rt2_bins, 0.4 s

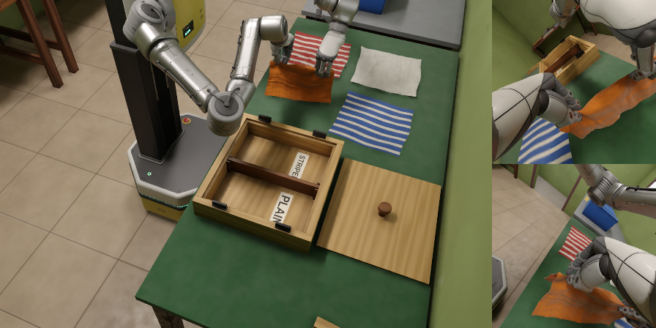R 443 52 122, 0 2 -100, 6 100 2, 0, tips 17 43 134, 25 57 136, 6 56 135, -11 52 132. L 606 42 122, 0 -1 -100, 6 100 -1, 0, tips 17 -40 135, 25 -54 135, 6 -54 136, -11 -52 131. Base. Camera 797 -1169 1064, -23 59 -77, 93 38 1

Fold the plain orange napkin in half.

0 128 137 141 128 128 128 254 128 128 128 128 128 128 128 128 128 128 128 128 129 137 142 128 128 128 255 128 128 128 128 128 128 128 128 128 128 128 128 128 128 128
